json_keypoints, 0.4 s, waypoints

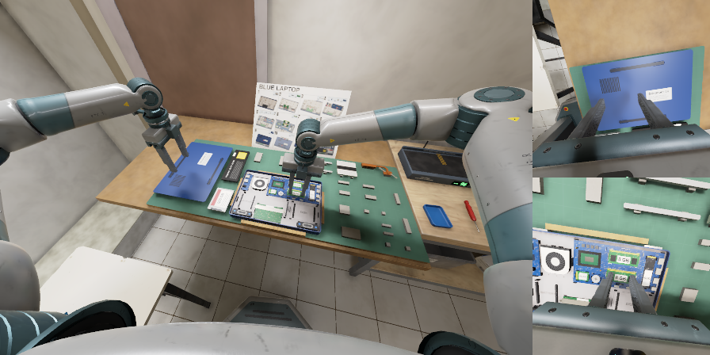R 551 -81 47, 0 0 -100, -14 -99 0, 38. L 606 382 118, 0 0 -100, 99 -15 0, 76. Base. Camera 134 7 601, 65 5 -76, 8 -100 0
{"right": {"points": [550.9, -81.0, 166.7, 554.9, -52.2, 46.7, 546.6, -109.4, 46.7]}, "left": {"points": [606.8, 382.4, 238.4, 654.1, 375.4, 118.2, 558.6, 389.4, 118.6]}, "base": [0.0, 0.0, 0.000]}

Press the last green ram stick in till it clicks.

{"right": {"points": [550.9, -80.4, 158.9, 554.9, -51.7, 38.9, 546.5, -108.9, 38.9]}, "left": {"points": [606.7, 382.4, 238.4, 654.1, 375.6, 118.2, 558.6, 389.6, 118.6]}, "base": [0.0, 0.1, 0.000]}
